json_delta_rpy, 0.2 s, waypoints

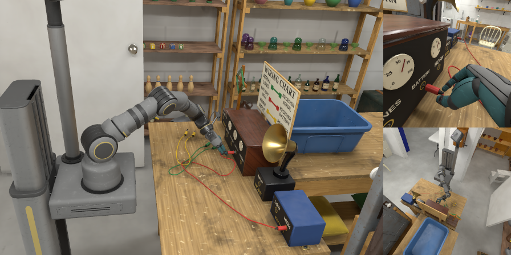R 574 200 50, 60 0 -80, -1 -100 0, 5, tips 13 27 104, 13 52 105, 5 37 62. Base. Camera 167 -993 847, 18 86 -48, 98 -17 6

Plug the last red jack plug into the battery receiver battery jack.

{"arm": {"position": {"x": 0.2, "y": -0.4, "z": -0.8}, "rotation": {"roll": -0.2, "pitch": -0.6, "yaw": -0.5}, "grip": 0.00, "thumb": {"thumb_x": 0.0, "thumb_y": 4.0, "thumb_z": 0.0}, "index": {"index_x": 1.0, "index_y": -5.0, "index_z": 0.0}, "middle": {"middle_x": -0.1, "middle_y": -0.5, "middle_z": -0.5}}, "base": {"forward": -0.1, "left": -0.4, "turn_left": 0.0}}
